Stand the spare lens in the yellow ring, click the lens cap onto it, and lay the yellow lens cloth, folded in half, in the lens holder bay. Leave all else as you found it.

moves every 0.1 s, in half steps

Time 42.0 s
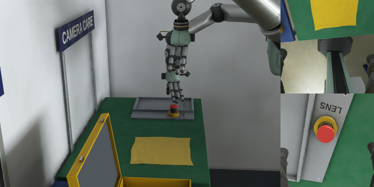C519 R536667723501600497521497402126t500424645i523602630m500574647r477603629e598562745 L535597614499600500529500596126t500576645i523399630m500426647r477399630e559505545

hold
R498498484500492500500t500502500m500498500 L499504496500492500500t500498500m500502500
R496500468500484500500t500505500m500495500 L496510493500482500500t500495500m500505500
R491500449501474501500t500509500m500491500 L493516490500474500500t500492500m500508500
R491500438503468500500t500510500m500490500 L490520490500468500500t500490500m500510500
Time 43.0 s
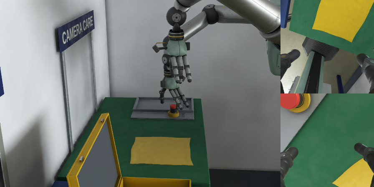C519 R531668697501600499564499423091t500442646i523602630m500551647r477603629e587562732 L530606611500600501479499598092t500558646i523399630m500449647r477399630e554513542

R488500432500464500500t500507500m500489500 L490522490500464500500t500493499m500511500e490512501
R488500432500464500500t500508499m500488500 L490522490500464500500t500492499m500511500
R490500431500464500500t500508499m500495500 L490522490499464501500t500492499m500510500
R491502432501466501500t500509500m500495500e473496445 L489524489499464501500t500492500m500505500
R490502434500466503500t500509500m500496500e471498446 L490524490500464500500t500491500m500504500
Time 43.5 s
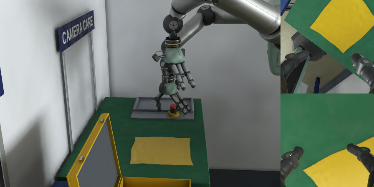C519 R528669678501600500586500449070t500452645i523602630m500540647r477603629e579561719 L526613608500600500447500585069t500548645i523399630m500462647r477399630e552517542

R488504432499464501500t500509500e474502444 L490530490500464500500t500491500
R490508434500464500500t500504500m500499500e474506438 L490540490500464500500t500491500
R491512438501466501500t500505499i500500499m500488498r500499501e478508439 L490558490500464500500t500496500i500500499m500511498r500500499
R490518439500468503500t500501500i500501499m500499500r500499500 L491572492500464503500t500499500i500499499m500501500r500499499
R493520448499474501500t500504500m500501500 L491582492500466503500t500498500m500499500
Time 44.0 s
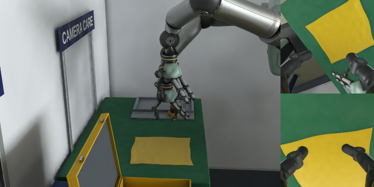C519 R524673661499600500598501479056t500459645i523600632m500532646r477602630e573563704 L523628605499600500422499562055t500541645i523401632m500468646r477401632e547526541

R495518459500478500500 L493584493500470500500
R497514472500484500500i500503497r500502498 L493586493500470500500i500496496r500496496e477550511
R497510480499488501500i500503497r500502498 L493586493501470501500t500498500i500497497r500497497e480550514
R501504490 L494584494501472501500i500497497r500497497
L494584494499470501500i500496497r500496497
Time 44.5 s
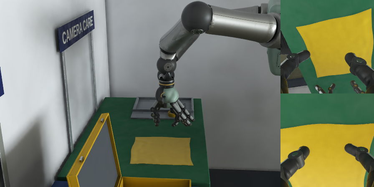C519 R523676654499600500600501490058t500461645i523600631m500536647r477597634e571565696 L520653603500600500407500537057t500539645i523400631m500464647r477400631e542540543

Rr500502498 L491584494499470501500e484576504
L493584493501472501500i500497497r500497498
L494576492501474501500i500499499
L494562494500478503500
L497546497500484503500r500501501e497544506
